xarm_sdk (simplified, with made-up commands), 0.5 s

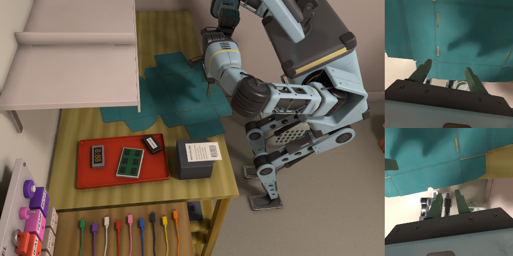R 404 -126 84, 11 2 -99, 26 -97 0, 30. L 463 36 77, -1 0 -100, 9 -100 0, 80. Base. Camera 690 1018 936, -13 -66 -74, -99 9 9
right.set_servo_cartesian([403.9, -125.7, 84.1, 179.8, -6.3, 14.9])
right.set_gripper_position(232)
left.set_servo_cartesian([463.1, 36.4, 77.4, 179.9, 0.3, 5.2])
left.set_gripper_position(618)
base.move(0.0, 0.0, 0.0)

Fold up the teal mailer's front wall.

right.set_servo_cartesian([379.3, -84.8, 56.4, 179.9, -14.4, 14.7])
left.set_servo_cartesian([560.4, 15.0, 31.3, 179.9, -0.3, -5.6])
